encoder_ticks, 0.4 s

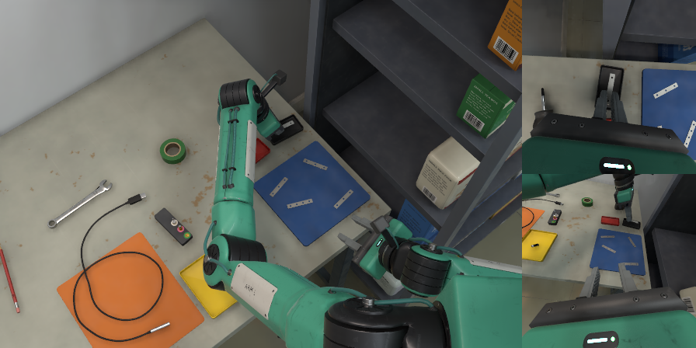R joints 28 1 -80 110 -9 -73 -152, 396 229 137, 60 54 -59, 78 -57 26, 36. L joints 34 31 -15 64 56 -80 121, 701 396 35, 24 -36 -90, -83 -55 0, 9. Torso joints 734. Camera -99 355 1279, 47 5 -88, 6 -100 -2
2370,2059,1135,3298,1945,1216,321,36,2431,2399,1875,2776,2683,1137,3424,9,734

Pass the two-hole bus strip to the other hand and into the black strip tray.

2370,2059,1135,3298,1945,1216,321,36,2429,2391,1874,2755,2679,1154,3411,0,734
